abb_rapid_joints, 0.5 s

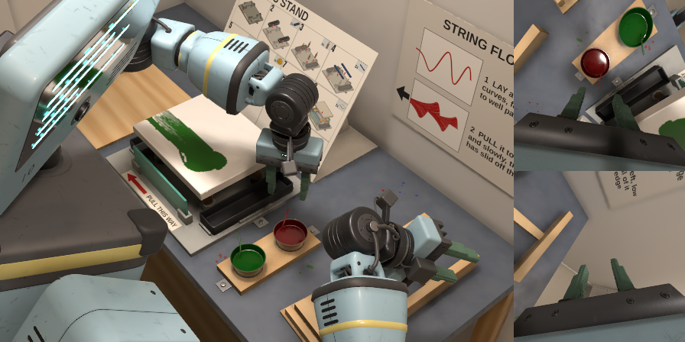R joints 73 40 -46 113 3 -95 -23, 619 -313 156, 76 -41 -50, 44 -24 87, 42. L joints 123 11 -102 79 99 -81 -77, 543 19 106, -1 0 -100, -60 80 1, 50. Torso joints 401. Base. Camera -26 -648 995, 43 58 -69, 80 -60 -1
T_ROB_R: MoveAbsJ [72.6,39.6,-45.6,113.0,2.7,-95.4,-22.7], vmax, fine, tool0;
T_ROB_R: g_MoveTo 41.8;
T_ROB_L: MoveAbsJ [123.3,10.9,-102.2,78.6,98.7,-80.6,-76.9], vmax, fine, tool0;
T_ROB_L: g_MoveTo 50.0;
Set_torso [401.1];
Set_base [0.0,0.0,0.0];

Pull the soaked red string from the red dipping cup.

T_ROB_L: MoveAbsJ [123.1,10.7,-102.2,77.9,98.4,-80.6,-77.3], vmax, fine, tool0;
Set_base [-0.1,0.0,0.0];
